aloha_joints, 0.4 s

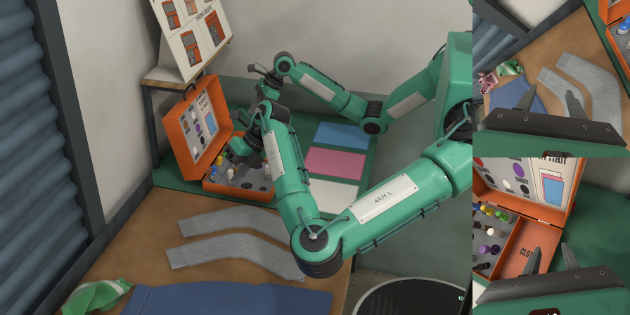R joints 36 17 -8 90 33 -94 -17, 724 -259 119, 44 27 -85, 51 -86 -1, 42. L joints 61 40 -58 112 36 -105 16, 642 245 206, 51 27 -82, -43 -74 -51, 60. Torso joints 631. Base. Camera 251 1264 999, 28 -78 -55, -95 -32 -3
[1.062, 0.695, -1.012, 1.950, 0.630, -1.839, 0.285, 0.55, 0.626, 0.289, -0.144, 1.577, 0.580, -1.635, -0.303, 0.38, 0.631, 0.000, 0.000, 0.000]

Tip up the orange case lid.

[1.159, 0.603, -1.130, 1.914, 0.494, -1.776, 0.176, 0.45, 0.752, 0.343, -0.129, 1.251, 0.759, -1.529, -0.668, 0.41, 0.630, 0.000, 0.000, 0.000]
